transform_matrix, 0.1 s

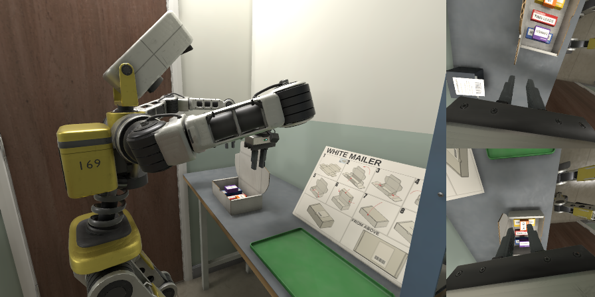R 457 -103 209, 1 13 -99, -100 2 -1, 26. L 560 219 213, -2 -7 -100, -98 21 0, 25. Base. Camera -81 -677 455, 54 81 -23, 83 -56 -1
right matrix: -0.022 -1.000 0.012 0.457 -0.992 0.024 0.127 -0.103 -0.127 -0.009 -0.992 0.209; gripper: 0.026
left matrix: -0.210 -0.978 -0.016 0.560 -0.975 0.211 -0.073 0.219 0.074 0.000 -0.997 0.213; gripper: 0.025
base: 0.000 0.000 0.000

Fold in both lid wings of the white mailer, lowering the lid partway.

right matrix: -0.185 -0.982 0.024 0.489 -0.973 0.187 0.133 -0.106 -0.135 0.001 -0.991 0.215
left matrix: -0.217 -0.976 -0.026 0.564 -0.968 0.219 -0.121 0.186 0.124 -0.001 -0.992 0.214
